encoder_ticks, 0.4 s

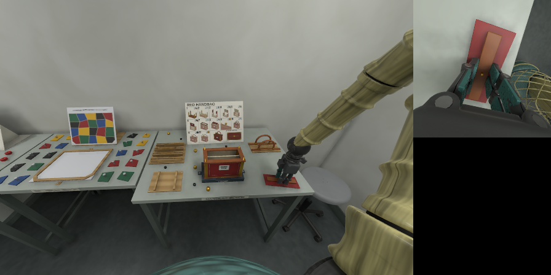R joints 154 32 -27 127 -45 -19 116, 477 -535 30, 0 -1 -100, -93 38 -1, 25. Torso joints 605. Base. Camera 135 -24 648, 78 -21 -59, -26 -97 0
3797,2413,1742,3488,1540,1828,3367,25,605,0,0,2048

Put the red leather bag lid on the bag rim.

3887,2399,1736,3496,1575,1748,3325,0,605,0,0,2048
